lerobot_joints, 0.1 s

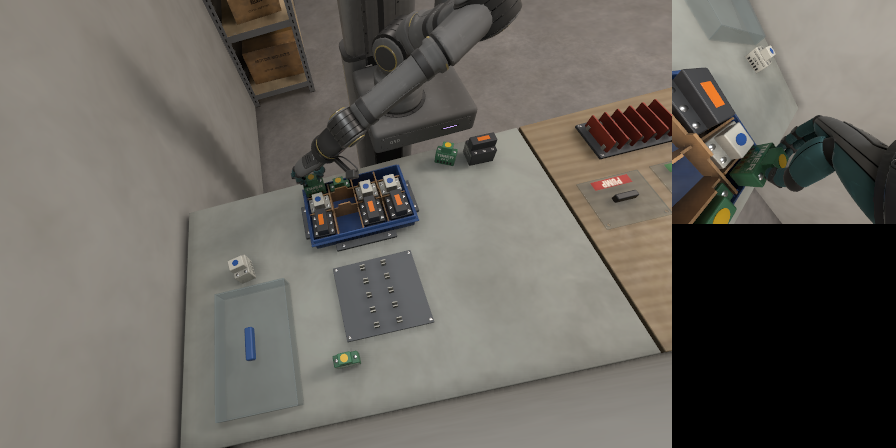R joints -38 52 -85 130 25 30 27, 267 -288 110, -29 -3 -96, 1 -100 3, 23, tips 13 22 104, 17 57 105, 4 57 106. Torso joints 536. Base. Camera 781 -211 773, -48 -5 -87, 19 97 -17
{"j1.pos": -38.4, "j2.pos": 51.7, "j3.pos": -85.0, "j4.pos": 130.1, "j5.pos": 24.8, "j6.pos": 29.9, "j7.pos": 27.4, "grip.pos": 28, "thumb_x.pos": 12.9, "thumb_y.pos": 21.7, "thumb_z.pos": 104.3, "index_x.pos": 17.1, "index_y.pos": 56.7, "index_z.pos": 105.3, "middle_x.pos": 3.8, "middle_y.pos": 57.1, "middle_z.pos": 105.6, "t1.pos": 535.6, "forward.pos": 0.0, "left.pos": 0.0, "turn_left.pos": 0.0}

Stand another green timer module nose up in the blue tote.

{"j1.pos": -34.9, "j2.pos": 53.3, "j3.pos": -78.7, "j4.pos": 130.7, "j5.pos": 27.2, "j6.pos": 25.7, "j7.pos": 28.7, "grip.pos": 9, "thumb_x.pos": 14.4, "thumb_y.pos": 41.0, "thumb_z.pos": 98.0, "index_x.pos": 16.7, "index_y.pos": 43.7, "index_z.pos": 101.4, "middle_x.pos": 4.1, "middle_y.pos": 49.3, "middle_z.pos": 103.2, "t1.pos": 535.7, "forward.pos": 0.0, "left.pos": 0.0, "turn_left.pos": 0.0}
